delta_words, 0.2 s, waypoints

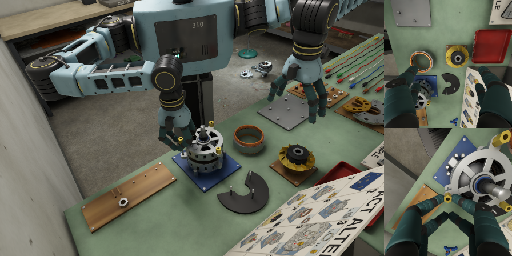R -80 488 509, 0 100 0, 97 0 -23, 11, tips 18 -13 131, 19 13 131, -19 8 128, -19 -6 128. L 233 391 525, 0 100 0, 59 0 -81, 110, tips 19 63 131, 19 -63 131, -19 -63 131, -19 63 132. Base. Camera 611, -6 65 76, 100 9 0

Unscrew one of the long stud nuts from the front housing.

R left 3 up 1 away 1 cw 10 open 10t500494500i500506500m500506501r500493501 L right 0 tipaway 0 close 1t500501500i500499500m500499500r500501500 B500500500
